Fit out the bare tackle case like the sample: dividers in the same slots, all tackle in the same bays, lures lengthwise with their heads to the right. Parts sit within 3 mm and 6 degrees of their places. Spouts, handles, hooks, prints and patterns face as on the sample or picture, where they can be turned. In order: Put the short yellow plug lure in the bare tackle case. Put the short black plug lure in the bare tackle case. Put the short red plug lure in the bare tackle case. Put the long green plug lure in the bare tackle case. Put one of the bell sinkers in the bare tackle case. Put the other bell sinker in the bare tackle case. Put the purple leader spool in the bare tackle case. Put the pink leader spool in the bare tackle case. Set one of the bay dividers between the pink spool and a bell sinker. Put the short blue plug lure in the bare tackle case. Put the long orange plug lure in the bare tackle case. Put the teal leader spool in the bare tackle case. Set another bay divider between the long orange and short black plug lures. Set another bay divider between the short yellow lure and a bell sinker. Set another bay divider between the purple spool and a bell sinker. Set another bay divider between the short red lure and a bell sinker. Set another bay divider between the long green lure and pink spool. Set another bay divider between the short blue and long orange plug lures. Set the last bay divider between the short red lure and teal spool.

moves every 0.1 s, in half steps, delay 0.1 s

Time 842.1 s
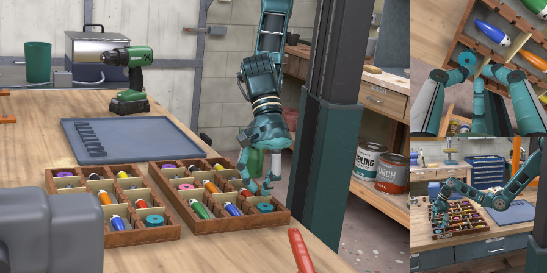C518 R537609505500600499462501593014t500484653i513508653m486508653e542570583

R472474554500504500500
R460480580500506500500t500498500i502501500m498501500
R451490597503508500500t500492500i507504500m493504500
R447496606503508500500t500487500i512507500m489506500
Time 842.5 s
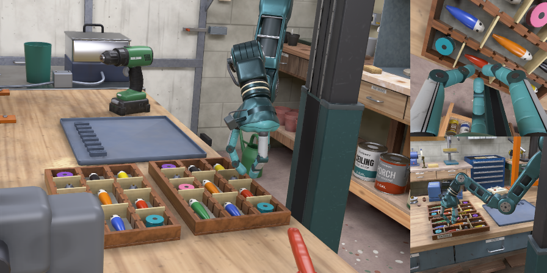C518 R530604518500600499466501594016t500483653i514508653m485508653e541574591

R444498609502508501500t500483500i515509500m486508500
R444500609500508500500t500487500i512507500m488507500
R444502609501508498500
R446502610503508500500
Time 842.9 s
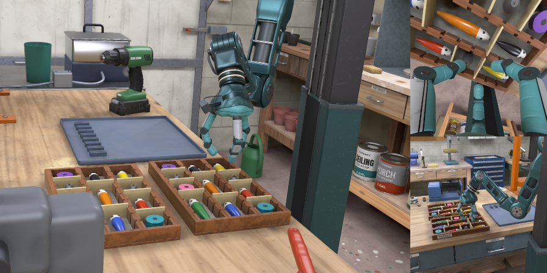C518 R520604539500600499471501596048t500467653i528516653m473516653e539581607

R446500610502510501500
R446500607502510501500
R450502598503508500500
R455502586503506500500
